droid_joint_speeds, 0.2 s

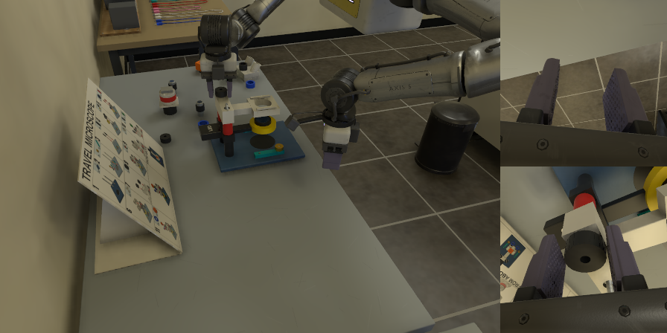R joints 50 -1 -59 88 45 -113 173, 472 79 191, 0 -1 -100, -97 25 -1, 41. L joints 77 91 -110 134 66 -67 21, 280 410 159, 0 0 -100, -45 -89 0, 44. Torso joints 389. Base. Camera 645 1016 694, -21 -74 -64, -96 27 -1

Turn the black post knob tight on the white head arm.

[0.08, 0.05, -0.11, 0.00, 0.12, 0.08, -0.56, 0.56, 0.00, -0.01, 0.00, 0.00, 0.00, 0.00, 0.00, 0.54, 0.000, 0.000, 0.000, 0.00]
